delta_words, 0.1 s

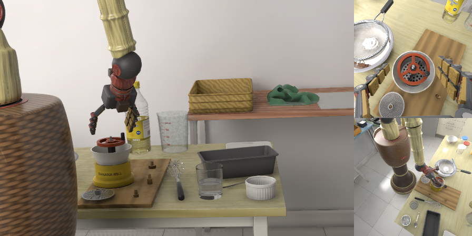R -229 400 1795, -28 77 58, 90 1 43, 106. Base. Camera 595, -1 21 98, 100 6 0

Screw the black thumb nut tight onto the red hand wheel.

R left 4 up 30 away 13 tipnear 5 tipright 3 close 40 B500500500
